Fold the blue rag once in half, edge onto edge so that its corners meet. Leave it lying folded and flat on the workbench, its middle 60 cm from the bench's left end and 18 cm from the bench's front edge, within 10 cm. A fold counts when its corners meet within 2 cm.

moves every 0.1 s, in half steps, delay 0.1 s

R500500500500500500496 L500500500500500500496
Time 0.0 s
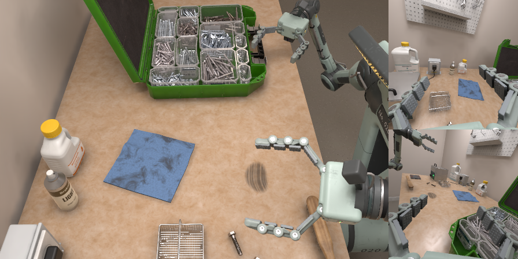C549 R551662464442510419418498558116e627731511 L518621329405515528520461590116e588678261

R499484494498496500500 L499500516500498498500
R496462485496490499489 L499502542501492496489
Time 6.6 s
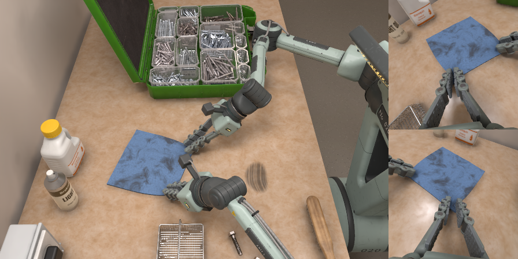C549 R489696408429570491487500599014e552669495 L477697371445570545563500577005e562671278

L499506496498500500490
hold
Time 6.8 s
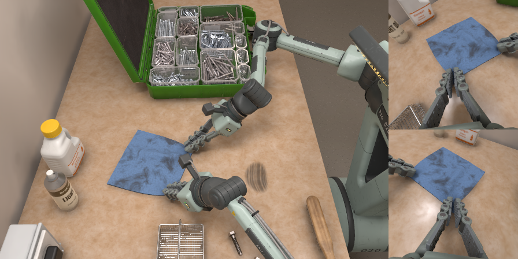C549 R490696408429570490487501599007e552669495 L477697371445570545563500577004e562671278

hold
R506490503 L505488495
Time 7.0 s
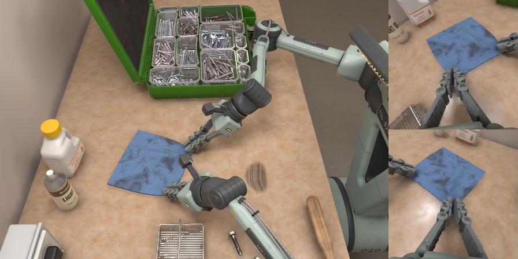C549 R490696408429570490487501599007e552669495 L477697371445570545563500577004e562671278

R512470504503500496500e502474502 L511470494498498498500
R520448503 L519448495
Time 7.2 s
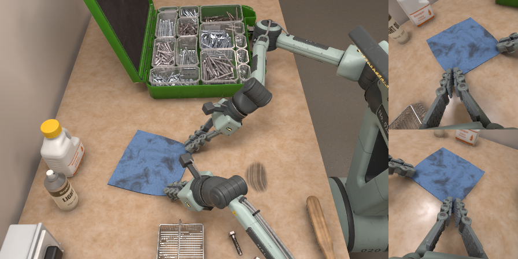C549 R490695408430570490487501599006e552669495 L477695371445571545563500577004e562671278

R526434504503498496500 L527432496498496498500
R532426503503494494500 L537426494495492495500
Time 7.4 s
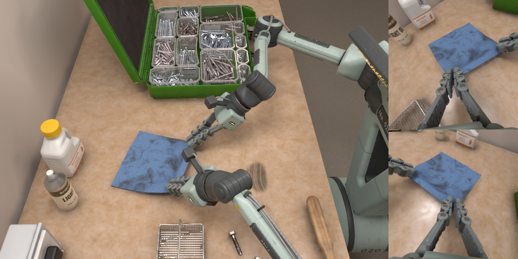C549 R493689408430571490487501599006e552665495 L480689371445571545563499578004e563668278

R536422504503492492500 L547422495493490495500e504448503
R542424505504490490500 L556422495493488493500
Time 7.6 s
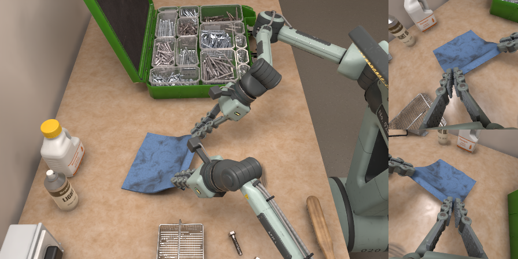C549 R496680408432573488484500599006e553661495 L484681371445573542560500580004e563665278

R544428503504488488500 L562426494493488491500
R548432504504486488500 L566432494494486489500
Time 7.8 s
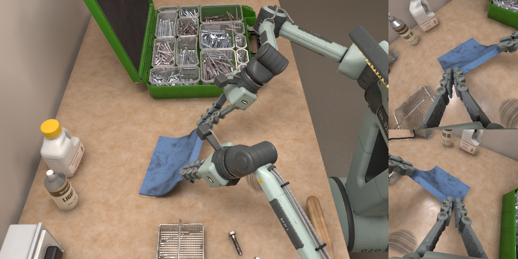C549 R501672408435575486479500598006e553656495 L491672370446575538557500582004e563659278

R552436504504486488500 L570436495494486489500
R558440503504488488500 L576440496493486491500
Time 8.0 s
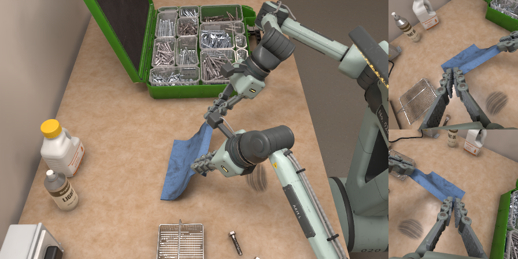C549 R506665408439578483474501597006e554653495 L498665370447578534552499585004e564654279

R565446500504490490500 L580446495493488491500
R571454501505490493500e516454501 L584454495493490491500e515454504
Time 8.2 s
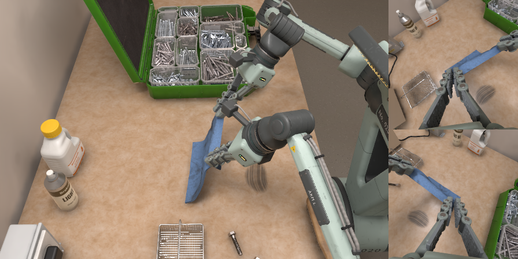C549 R513659408443580481470501595006e555649495 L507659370448580529548499588004e564649280

R575460502505490493500e527442506 L586460495495490493500
R579466500505492493500e527448508 L590466494495490493500
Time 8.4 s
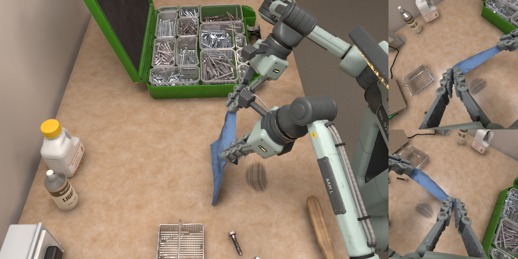C549 R520654407446582480466500594006e557644495 L516654369449582526545500589004e566645280

R581472501503492492500e527454506 L592472494495490491500
R579480500503492492500e531456509 L590480496495492491500
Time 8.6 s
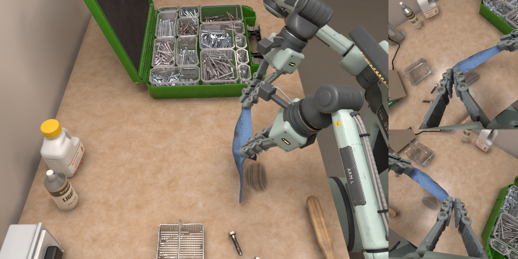C549 R529651407449583479463500593006e560639495 L526651369450583524542500591004e568640280

R575486502505492493500e523464506 L586486495495492493500
R565494500505492493500e514478500 L572494495497492493500
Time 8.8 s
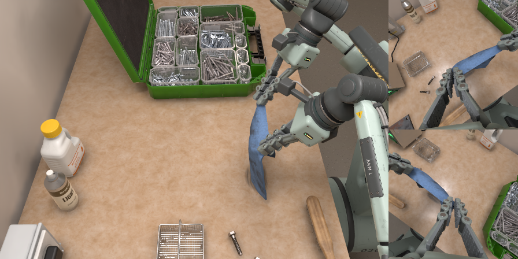C549 R537649407451585479461500592006e563634496 L535649369451585521539500592004e570637280

R551500500503494494500 L556500495497494493500
R532508503 L537508496
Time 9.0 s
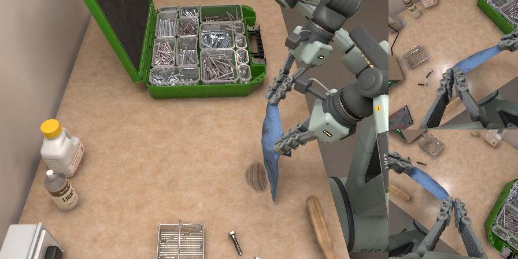C549 R544648406454586478458500591006e565631497 L542648368452586519537499593004e572634280

R514516502 L517516497
R491524503502500498500 L494524497
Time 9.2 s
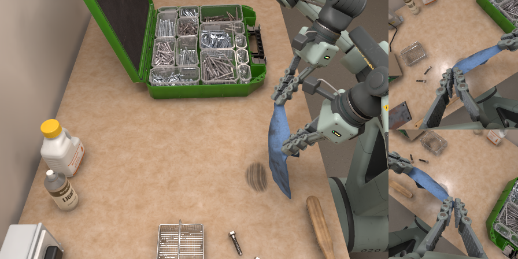C549 R547649406454586478457501590006e565631497 L546649368453586519536499593004e572634280

R473532502 L474532498
R457544503 L456542497498498500500
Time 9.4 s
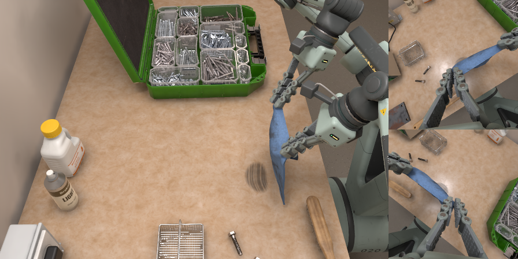C549 R545652406454586478457500590006e565632497 L544652368453586519536499593004e572635279

R447554504500500502500 L444552495500498502500
R441562505499500504500 L440564496501500504500e494538487
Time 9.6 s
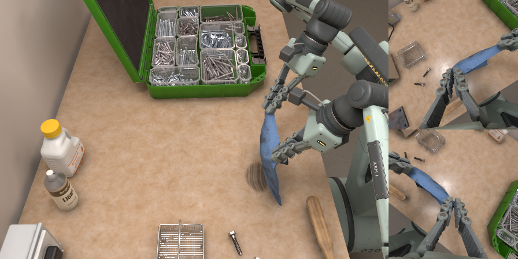C549 R540658406454586478457501590006e563636498 L539657368453586518536500593004e570638279

R441568503499500506500 L442570497501500508500e499538484
R447564504499500506500 L448564496501498508500
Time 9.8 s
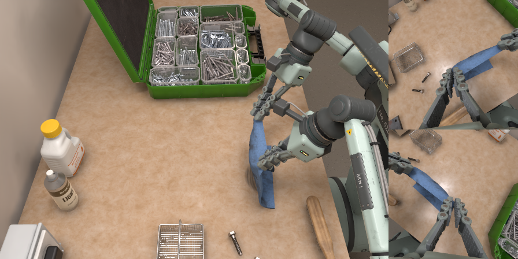C549 R533665406453585477457501590006e562641500 L532665368452585519536499593004e570642278

R453556505499500506500 L454554497501500506500
R463542502499500506500 L462542496
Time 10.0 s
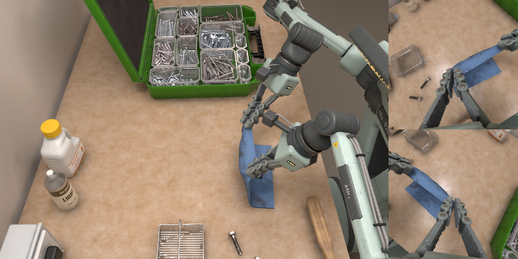C549 R527671406451584477457500590006e561646501 L527671368449584520536500593004e569646276

R475530502499500504500 L472530496499498504500
R487516504 L486516496
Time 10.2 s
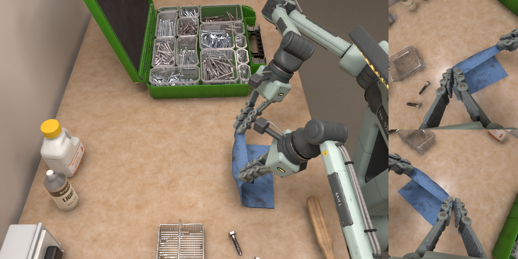C549 R524676406450583476457500590006e560649502 L523676368449583520536500593004e569650276

hold
L500500498500500500500
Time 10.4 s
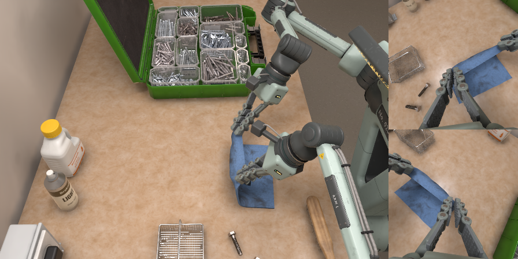C549 R523677407450583476457501590006e560651503 L522677368448583520536500593004e568651276

hold
R504500503 L501500496
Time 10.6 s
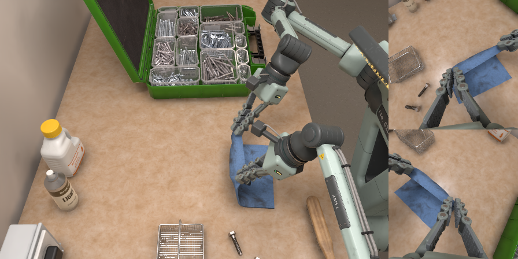C549 R523677407450583476457500590006e560651503 L522677368448583521536499593004e568651275

R516506501502504500500 L509506493498504498500
R531514497502508498500 L522514489498508498500
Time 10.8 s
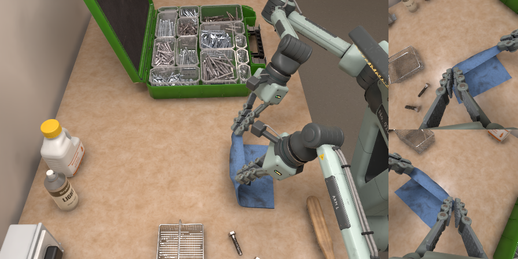C549 R523677407449583476458500591006e560651503 L522677368448583521536499593004e568651275

R546522491503510496500 L532522487496510497500
R554530490503512496500 L539530486497510495500
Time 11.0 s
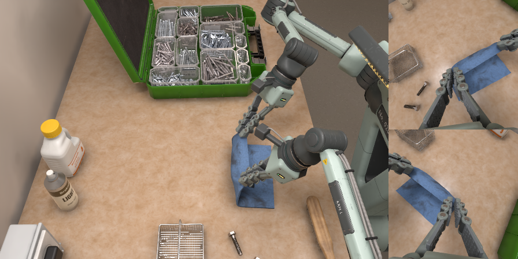C549 R527679406449583478461501592006e560650502 L525679367449583523540499592004e570652274

R556538493503510494500 L543540487497508495500
R552544492503504494500 L544546489497504495500
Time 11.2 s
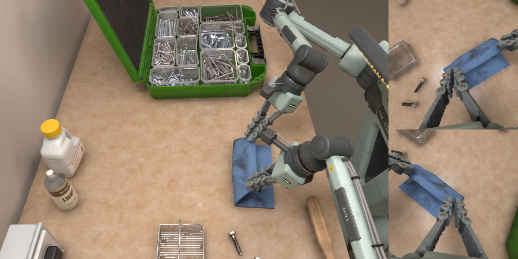C549 R533683404449584480465501593006e559649500 L529683366452584524543499590004e572654271

R543546497505502495500e491498491 L540546492497502495500
R535544499505500495500e493500491 L533542493497500495500
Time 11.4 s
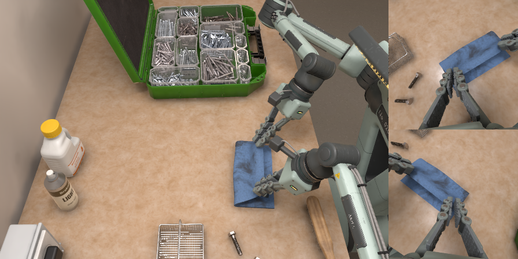C549 R539688403451585481465501594006e557650498 L534688365453585524544500590004e575656269

R524534500503500496500e493508495 L523534494497500495500
R516524503 L515522496
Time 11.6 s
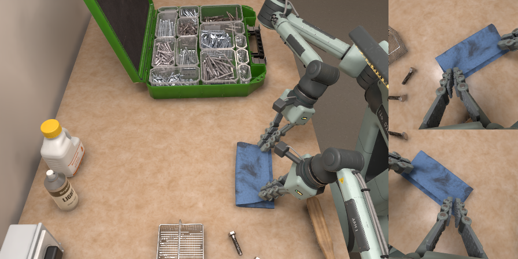C549 R542692403452586482465500594006e556650497 L538692365454586523544499590004e576658268

R508512503 L509512497
R504504503502500498500
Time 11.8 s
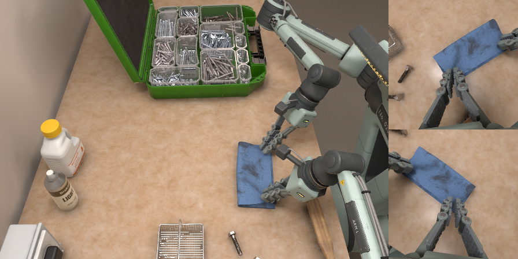C549 R543694403452586482466501594006e556651497 L539694365455586523545499589004e576659268

hold
hold
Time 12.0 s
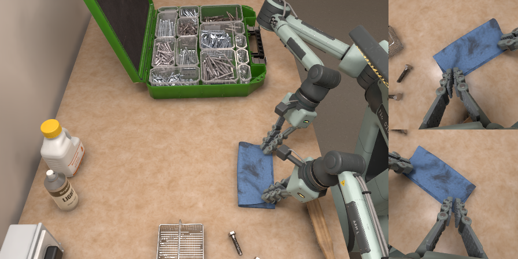C549 R543695403453586482466501594006e556651497 L539695365455586523545499589004e576659268

R501500504502500498508 L501500496498498500511
R501500506502500498519 L501498494498498500522
R503500509 L499500492
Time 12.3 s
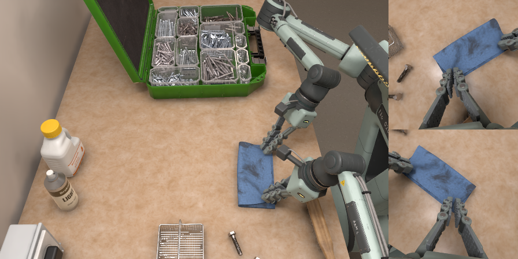C549 R543695403453586482466501594006e556651497 L539695365455586523544499590004e576659268

R503500509500500500526 L500500490498500500531
R501500508 L499500492
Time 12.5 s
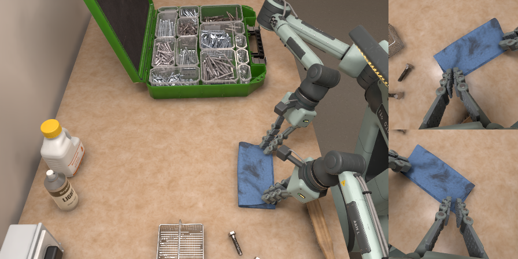C549 R543695404453587483466500594016e556651497 L539694364455586522544500590004e577659267

R500500510500500500508 L499498492500500500526
R502496511 L500496490
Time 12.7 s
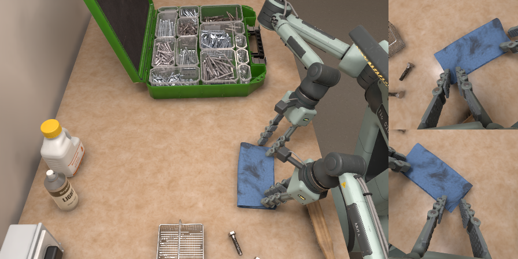C549 R544695404453587482466501594034e557652498 L539695363455586522544500590021e578659267

R503490509502500500507 L500492490500500500511
R501480508 L499480492
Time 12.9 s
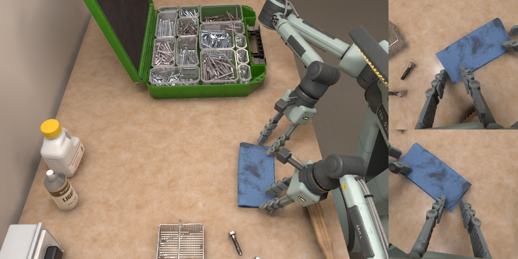C549 R544694406453587482466501594036e558652500 L539694362455586522544500590036e579659266

R499468508500500500534 L499466492500500500535
R498452512497500504500 L496452489
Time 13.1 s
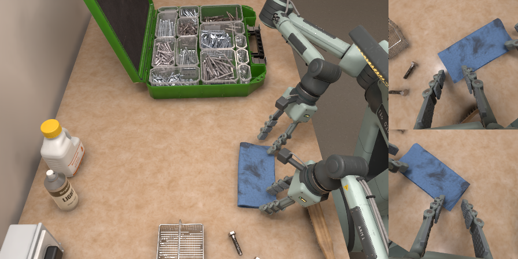C549 R544692406453587483466500594044e558651500 L539692361455586522544500590045e580659265

R499444518497500506540 L495444483500500500540e512478498
R496444526499500508540 L490446476500500500540
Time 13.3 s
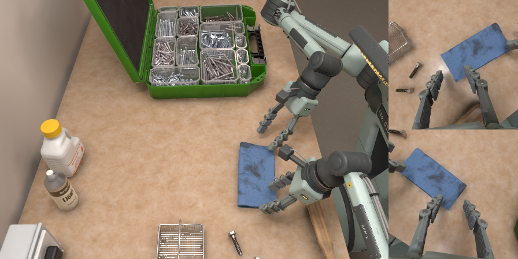C549 R544687408452586482466500594060e560649502 L538687360455586522544500590061e580657265

R493448531499500508540 L487450470498500500540
R494454538497500508529 L488454464498500500528
